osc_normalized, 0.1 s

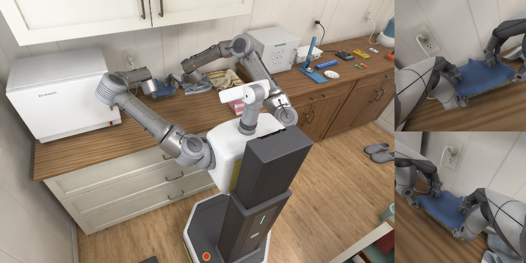R 750 79 512, 24 33 -91, 92 21 32, 45, tips 14 20 134, 25 81 135, 7 82 135, -11 82 132. L 749 192 512, 29 -20 -94, -96 -5 -29, 46, tips 14 -20 134, 25 -82 136, 6 -81 135, -11 -82 131. Base. Camera -442 470 1375, 63 -32 -71, -43 -90 3

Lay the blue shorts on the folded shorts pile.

[-0.042, -0.011, 0.006, -0.035, 0.026, -0.005, 0.13, 0.000, 0.000, 0.000, 0.000, 0.000, 0.000, 0.000, 0.000, 0.000, 0.000, 0.000, 0.000, -0.043, 0.001, 0.009, 0.034, 0.031, -0.013, 0.12, 0.000, 0.000, 0.000, 0.000, 0.000, 0.000, 0.000, 0.000, 0.000, 0.000, 0.000, 0.000, 0.000, 0.000, 0.000]
